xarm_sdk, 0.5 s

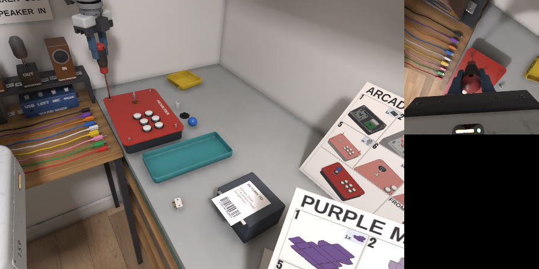R 424 495 225, 0 1 -100, 81 59 1, 31. Base. Camera 316 -346 554, 40 66 -63, 88 -48 6
arm.set_servo_cartesian([423.8, 494.7, 225.2, 179.4, -0.4, 126.1])
arm.set_gripper_position(239)
base.move(0.0, 0.0, 0.0)

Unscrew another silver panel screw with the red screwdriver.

arm.set_servo_cartesian([423.8, 494.8, 221.7, 179.5, 0.4, 180.7])
arm.set_gripper_position(167)
base.move(-0.1, 0.0, 0.0)
